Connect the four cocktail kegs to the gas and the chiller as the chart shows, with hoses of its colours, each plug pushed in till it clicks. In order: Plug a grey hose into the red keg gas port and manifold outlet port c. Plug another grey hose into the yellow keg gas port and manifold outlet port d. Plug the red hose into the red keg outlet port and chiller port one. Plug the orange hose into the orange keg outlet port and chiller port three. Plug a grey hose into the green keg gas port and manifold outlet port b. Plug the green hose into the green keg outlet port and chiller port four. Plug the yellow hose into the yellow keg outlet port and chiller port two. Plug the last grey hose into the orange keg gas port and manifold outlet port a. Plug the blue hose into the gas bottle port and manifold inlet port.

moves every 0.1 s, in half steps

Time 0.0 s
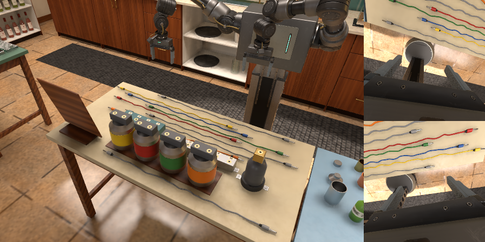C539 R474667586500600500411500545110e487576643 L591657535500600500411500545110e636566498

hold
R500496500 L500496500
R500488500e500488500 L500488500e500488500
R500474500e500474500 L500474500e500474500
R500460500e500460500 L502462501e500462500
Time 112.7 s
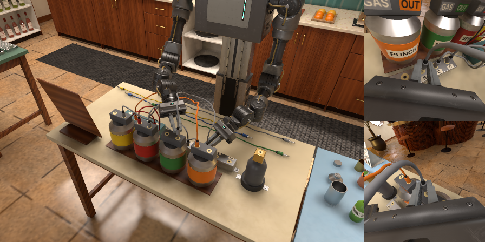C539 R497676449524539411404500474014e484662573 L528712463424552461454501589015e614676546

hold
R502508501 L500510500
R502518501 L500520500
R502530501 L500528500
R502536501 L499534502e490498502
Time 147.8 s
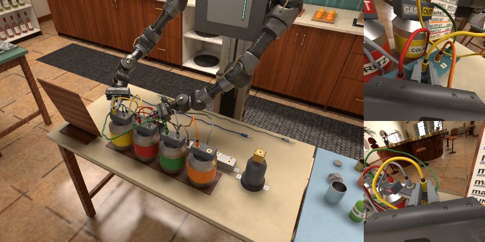C539 R423683493499520402400500501014e448656617 L452712510409535478477500597014e564649516

R501494498
hold
hold
R503494497500498500515 L501500498500500500515
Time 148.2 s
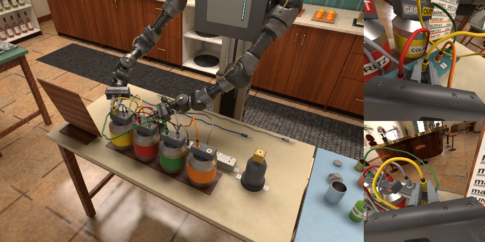C539 R422683493499523403400500501014e447655618 L452712510409536479477500597014e565649515

R503494497498498499514 L501500498500500500514
hold
R503500500500500500500
R500500503e495496506 L502500501
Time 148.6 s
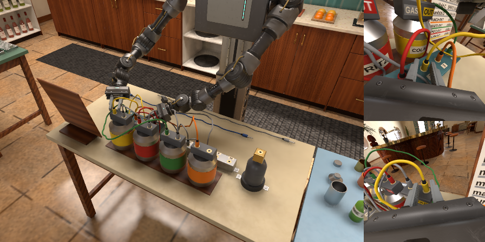C539 R423682492500523403400500500028e447655617 L453712509409536479477500597028e565649515

R500496513 L510494503
R498488527 L522484505
R501478551 L539464510498500499500
R504468569503500503500 L548442512498500496500e542472417
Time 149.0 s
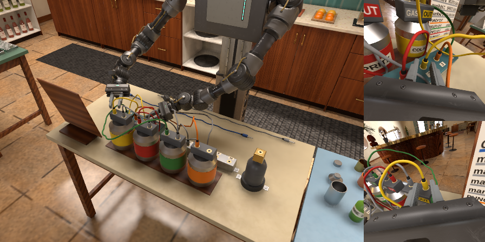C539 R423680497500523403400500500028e445654623 L456709511409536478477500597028e569648508

R507472577509496505500 L535416509495500488500e526448412
R507480575512494508500 L510396503494502479500e505430417
R510490569515492510500 L494388500494502474500e493422428
R512494569517492514500 L494386498496504470500e492426438
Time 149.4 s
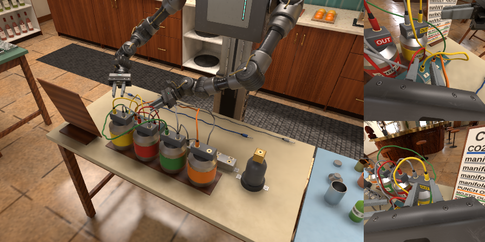C539 R424675512501530405400495497028e441647638 L461691512414546477478506597028e572637492

R520496572516490519500 L508386499499508470500e498438451
R529500577514490520500 L523384501503510471500e503452463
R536502581513490525500 L544392504509512474500e508462470
R542506583511492528500 L563404504514512475500e506462471
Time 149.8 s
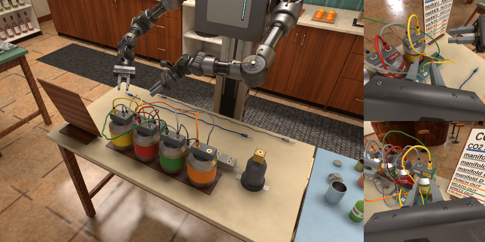C539 R429675527502540408402483490028e438638652 L465669512423561483485508599028e573627484

R545512583509494529500 L582422502517514477500e517458465
R547518577511494528500 L600442504518516479500
R548520570511494528500 L612464504517516480500
R549520563509496526500 L621482504517518483500
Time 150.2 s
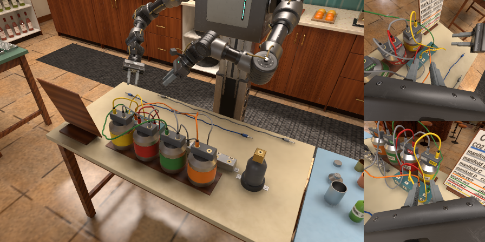C539 R438678542498547412408465484028e441631665 L483657513431572498496499600028e579619476

R546522558509498523500 L624498503516518485500
R542522552510498522500 L624508503515516486500
R539522547511498520500 L621516504513516488500
R539526544511498518500 L621524504512516489500
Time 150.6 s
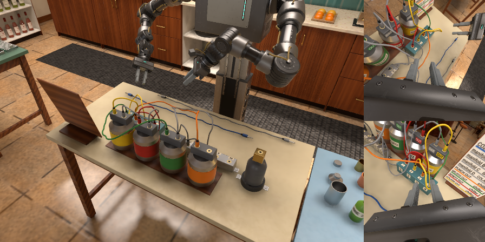C539 R446682553492552415415452479028e447629674 L507657514437577512507490599028e597619469

R537526540511500518500 L621532501511516491500
R534524537513500516500 L619534499508516491500
R533524536513500516500 L618538498508516491500
R531524535514498515500 L616540500506514490500e618504504
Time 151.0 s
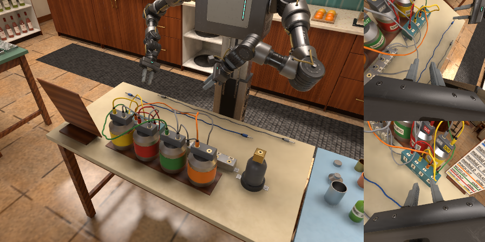C539 R453687561486558419421445475028e455632679 L530664513444580522517484597028e620622467

R531526532515498513500 L615544498506514490500e617500511
R528526532515498513500 L615544496503514490500
R528528532516500512500 L613548494502514491500
R526526531516500512500 L612548493501514490500
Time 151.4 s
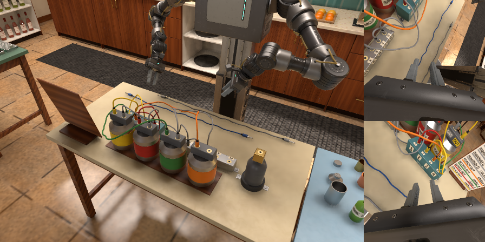C539 R459692567481564426426441468028e463635683 L553672513451582529524481595028e643621471

R526526531519498511500 L613550491499514489500
R523528528521498510500 L610552489496514489500
R523528528523498510500 L611556487495514488500
R523528528525498508500 L608556487493514486500
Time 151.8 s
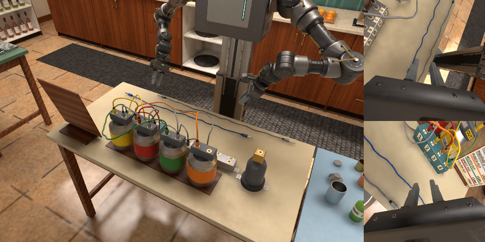C539 R463698573477572435431441459028e471639684 L574682511460586532532481593028e662619477

R522528530528496508500 L611556484492514485500
R519530530530496508529 L609556483490514484529
R516530530533494507500 L609558480487514481500
R516532530536494507500 L605560479484514479500
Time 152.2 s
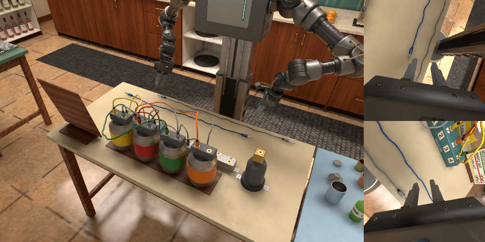C539 R468703579475583450435447445035e477644683 L596694507472592529539483590043e674615484

R515530529539494504500 L600558478481514479500
R516528524540492503500e493530465 L590552477481512479500
R511522518534492503500e418506451 L575542480481510479500
R507520519530494502500e393494440 L557534483482508482500
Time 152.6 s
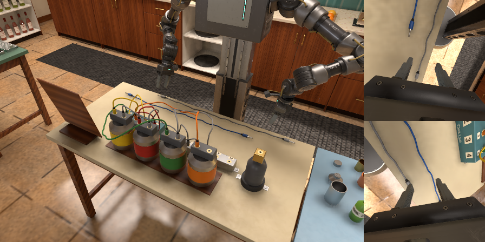C539 R471709584475592470440461430057e475649676 L614704503488597520544488589057e679614487

R500520524530494502500e416500441 L548530484483508483500
R503522527535492499500e475524449 L553534482480506480500
R512522526537490497500e509538455 L558536479477506478500
R512522523538490496500e520538459 L561538478476506476500
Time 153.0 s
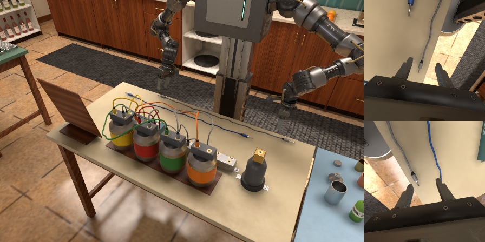C539 R472713588476597490444478420057e466651667 L624711500501600507547493588057e679616488

R506524521538490499500e517534462 L556540477476506476500
R503528518535490496500e519530466 L547540479479506479500
R500530516527492497500 L536540483483504483500
R499530510515496497500 L522534490491502489500
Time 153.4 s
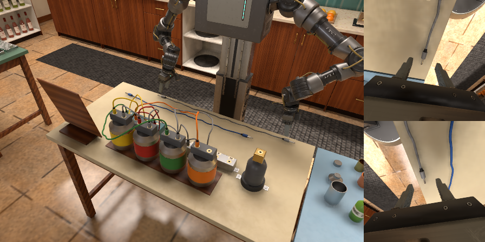C539 R472718592478597511449498414057e469657660 L634719495515599492550499587057e678620490

R500526506 L508528497495500496500
R502516501 L503516500
hold
hold
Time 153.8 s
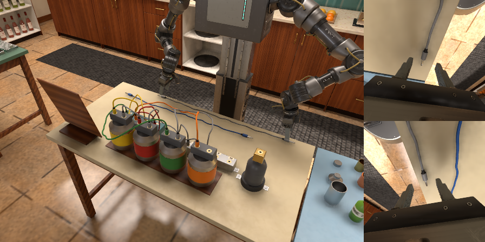C539 R473722593478597513449501414057e471659659 L635723495517598491550500587057e677623490

hold
hold
hold
R500512500505500507468 L500512500495500493468
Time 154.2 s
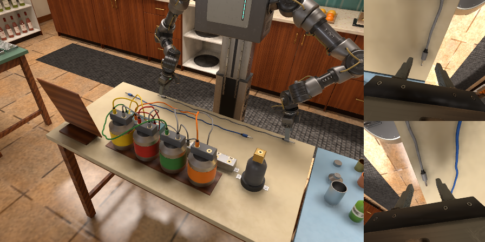C539 R473722593478597513449501414057e471659659 L635722495517598490550500587057e677623490

R498524499507500514500 L496524502493500486500e456536486
R496534499510500516500 L490534502490502484500
R496538499510502516500 L493536499489502482500
R497536500510502513500 L497534500492502485500
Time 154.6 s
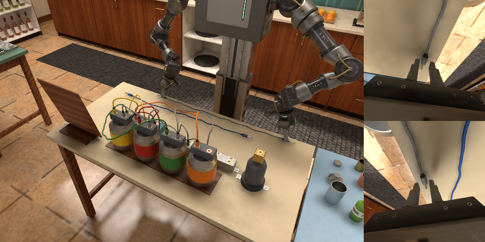C539 R472728592469593519449500414025e464658652 L634728495526595484551500586025e668631489

R499528502507502511500 L502528501493502489500
R502520501 L503520500
R502514501 L502512501498500496500
L500506500
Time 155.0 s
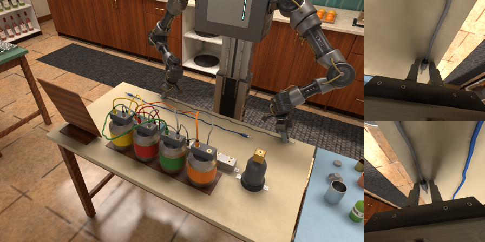C539 R472732593464591522448500414025e463659648 L634733495531593482551500586025e663635489

L499504502500500500500
R500502500
hold
hold
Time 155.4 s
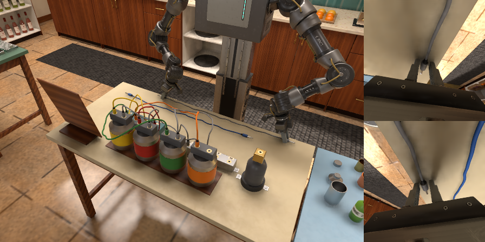C539 R472733593464591522448500414025e463659648 L634733495531593481551500586025e663636489

R500502500500498500475 L499502502500500500475
hold
hold
hold
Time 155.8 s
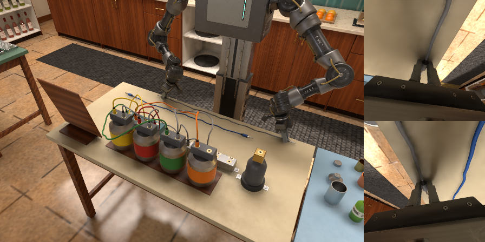C539 R472733593464591521449500414015e463659648 L634733495531593481552500586015e663636489

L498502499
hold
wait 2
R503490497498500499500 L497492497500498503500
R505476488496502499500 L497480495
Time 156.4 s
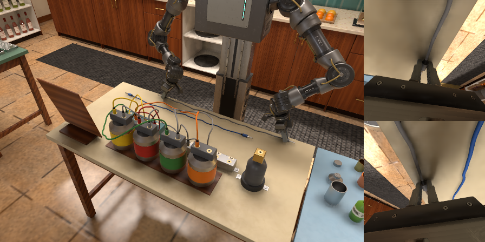C539 R472731592465591521449500414014e463659649 L634732495531593481551500586015e663636489

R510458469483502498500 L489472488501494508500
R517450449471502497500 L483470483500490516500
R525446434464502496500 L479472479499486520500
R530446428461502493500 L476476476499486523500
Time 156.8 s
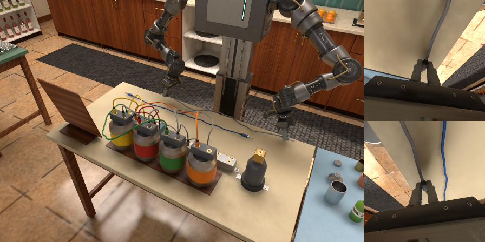C539 R476722582467594504447485417014e458657647 L631726492523596483545505589015e667631488

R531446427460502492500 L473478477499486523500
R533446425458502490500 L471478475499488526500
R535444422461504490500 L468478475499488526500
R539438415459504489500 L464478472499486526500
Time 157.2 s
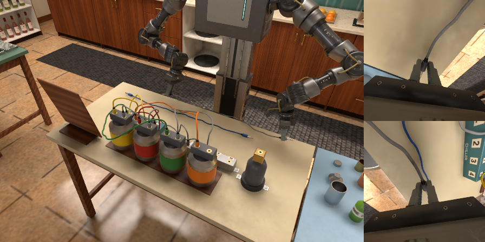C539 R482711567472593479444466425014e449653640 L625722487508598484535512593016e674624489

R545434407461506487500 L462478470499488526500
R548430404461506487500 L459478468501488527500
R552432405465506486500 L458478469501490527500
R552430405466506487500 L455478469499490526500
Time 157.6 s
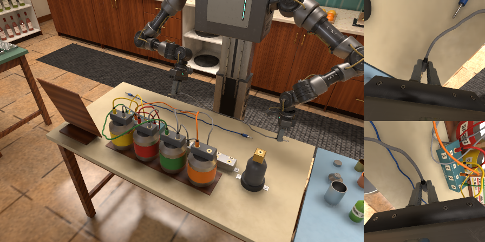C539 R492697549478587456438453437015e446654626 L617718481492598484525517595014e678619490

R552432405469506487500 L455480472500490524500
R554430404471508488500e522518410 L453480472500490524500
R554432404475508486500e528518408 L451480471502492523500
R554432404475508486500e533514407 L450480473502494523500
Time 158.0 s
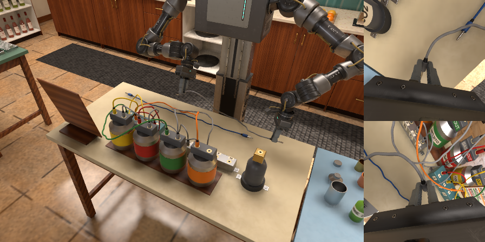C539 R502684530483579442430448450015e451657609 L607714475478596484516520597014e680618490

R554434407475508486500 L448482474502494523500
R554436407475508486500 L447482476502492523500
R555438405478510486500 L443482477502492523500
R555438402479510485500 L440482478503494524500
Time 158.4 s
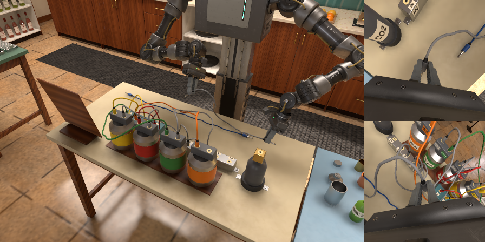C539 R513672511485571431423448464015e458658591 L597710471465592484508520598014e679619489

R555440402479510485500 L439482476503494524500
R553444401480512483500 L436484477503494524500
R552448400480512483500 L433484480502494525500e481512492
R550452398482514482500 L429484481503494527500e480516493
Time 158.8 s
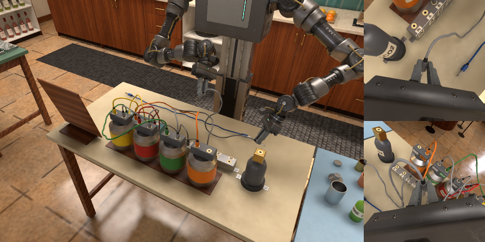C539 R523661491486562423415453477015e466653571 L584707466451586484501519598014e675621488

R546458394482514482500 L423482482505494528500
R544464393483514480500 L422484483505492528500
R538472388483516477500 L415484482505490531500
R531482387484518476500 L414486484505490534500
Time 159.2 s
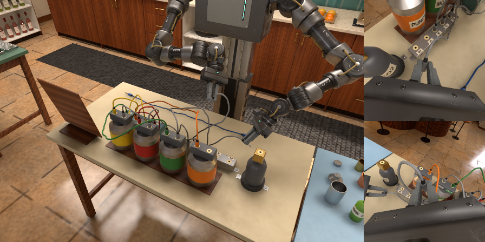C539 R532654470486555418407464492015e471639552 L568704463436575484492514599014e670627488

R521496384482520474500 L411486484506490536500
R510508384481520473500 L412488485504488538500
R497522390482520472500 L417492486504486538500
R487532399482518472500 L421494488504484538500
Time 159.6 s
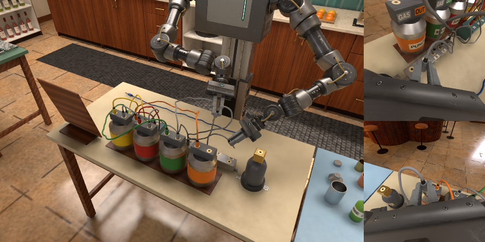C539 R534657447483548414402481509015e478627540 L551702459420557481482508598014e663636490

R477544410484516473500 L431498488504482538500
R471552420485514474500 L441504489503482537500
R471562438488510477500 L456518493501486530500
R477564459492506485500 L470526495499490520500
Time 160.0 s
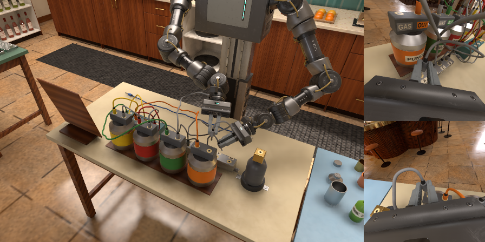C539 R529667432483543411402498518015e486627537 L540704457412539473471500596014e655647496

R486554480495502493500 L486530498499494510500
R492540493 L496528499
R497520500 L500518500
hold
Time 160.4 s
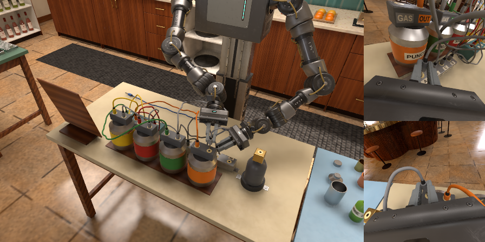C539 R528673430483542411402500519015e491630538 L539709457411537471469500595014e652652499

L499500502
hold
hold
hold
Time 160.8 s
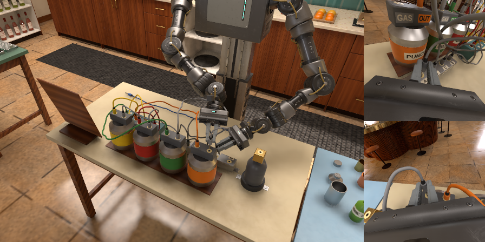C539 R528673430483542411402500519015e490630538 L539709457411537472469500595014e651652499

hold
R499502502
hold
hold
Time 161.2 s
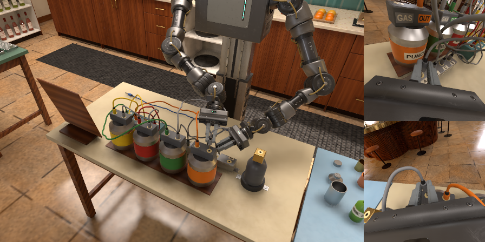C539 R527674430483542411402500519015e490630538 L539709457411537472469500595014e651652499

R499500502
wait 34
R500500500 L497500500498500506500
R501500498 L493502499495500515500
R501502498 L490504499494498519500
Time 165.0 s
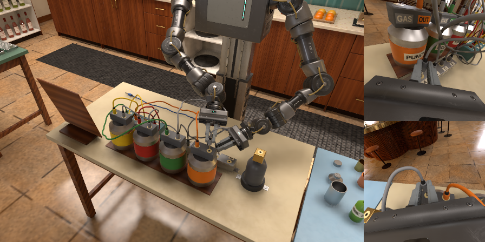C539 R527674430483542411402500519015e490630538 L539709457410533471470500595014e651653500

R500504500 L493504499493498520500
R500506500 L494504500495500515500
R499506502 L498506499496500507500
R500508500 L497508500
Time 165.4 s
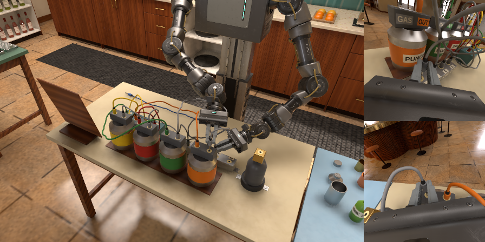C539 R528675430483542411402500519015e491631538 L537710457407522470469500595014e647656503

R497510500 L500512500
R500510500 L500510500
R500508500 L500510500
hold
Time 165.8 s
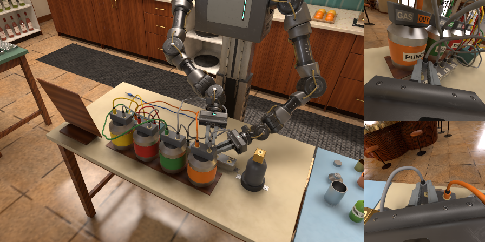C539 R527676430483541411402500519015e492631539 L537712457407522470469500595014e646657504

hold
hold
hold
hold
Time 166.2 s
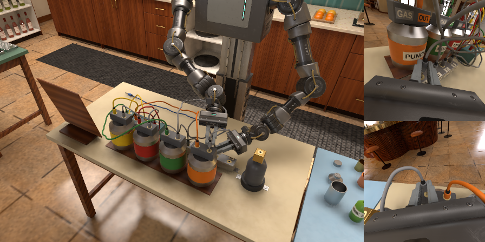C539 R527676430483541410402500519015e492631539 L537712457407522470469500595014e646657504

hold
hold
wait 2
R499502502 L503502503
R500498500 L506504502
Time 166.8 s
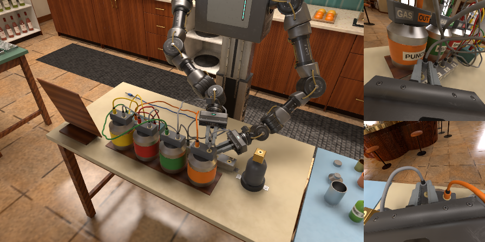C539 R527676430483541410402500519015e492631539 L537712457407522470469500595014e646657504

L510508503503500497500e507494492
R500500500 L512510505505500491500
R500502500 L512514505505500485500
R500504500 L512516505506500481500
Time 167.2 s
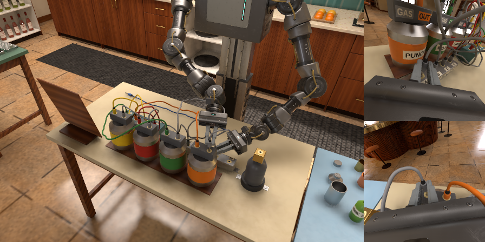C539 R527676430483542411402500519015e492631539 L538713457408525470469500595015e647656502

R500506500 L512518505508500478500
R500506500 L512522505508500478500
L510522503506500484500
L510520503505500488500
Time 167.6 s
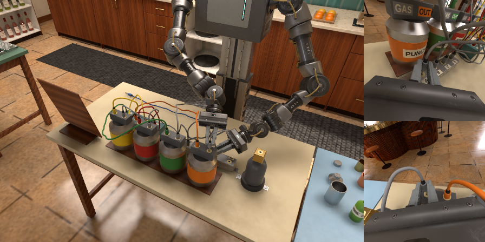C539 R527677430483541411402500519015e493632539 L538713457410533471469500595015e648654500

hold
hold
hold
hold
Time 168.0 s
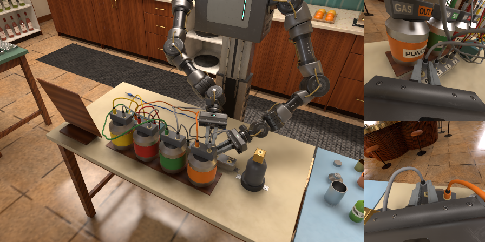C539 R527677430483541411402500519015e493632539 L538713457410533471469500595015e648654500

hold
hold
hold
hold
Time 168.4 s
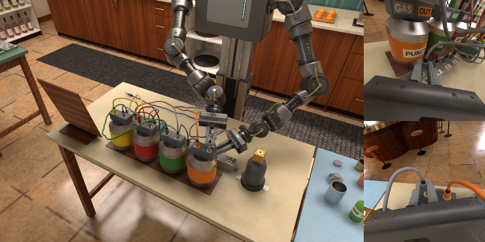C539 R527677430483541411402500519015e493632539 L538713457410533471469500595015e648654500

hold
hold
hold
L506510502501500498500
L504502501499500507500
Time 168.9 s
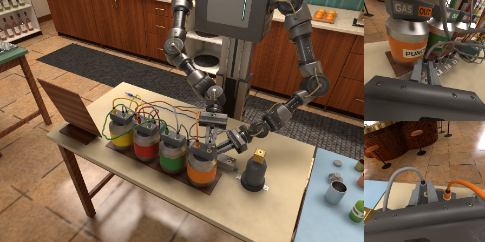C539 R527677430483542411402500519015e493632539 L538713457410532471469500595015e648654500

L504500501498500511500
L506502502497500513500
L506504502497500510500
L503508503498500506500
